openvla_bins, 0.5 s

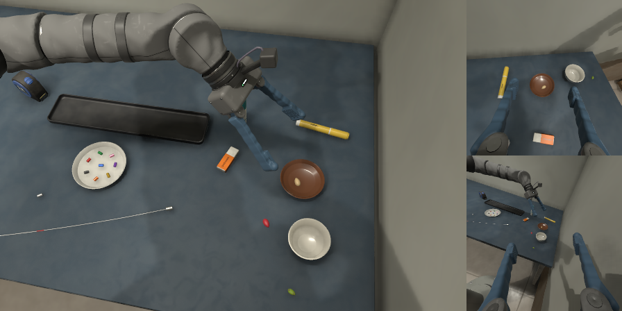R 121 266 289, 3 -58 82, 91 -32 -25, 124. L 94 -32 678, 65 63 43, -47 77 -43, 112. Camera 707, -3 -50 -87

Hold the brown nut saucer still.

done
